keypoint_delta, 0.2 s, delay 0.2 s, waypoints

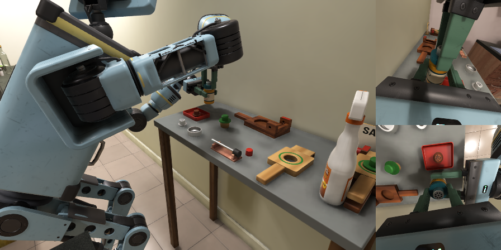R 79 240 909, 0 100 0, -67 0 74, 41. L 81 274 905, 57 19 -80, -82 1 -58, 43. Base. Camera 366, -2 42 91, 100 4 0

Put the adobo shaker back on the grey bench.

R500500500476500497525500505 L499500500509499505494499494 B500500500
